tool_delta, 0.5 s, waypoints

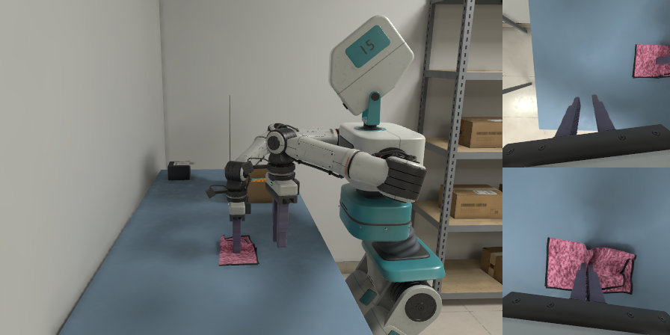R -44 597 1335, 0 100 1, -7 -1 100, 3. L 75 453 1070, 0 100 0, -22 0 98, 28. Base. Camera 611, 0 24 97, 100 0 0

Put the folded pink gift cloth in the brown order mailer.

R499500371500500500497 L500500500 B500500500
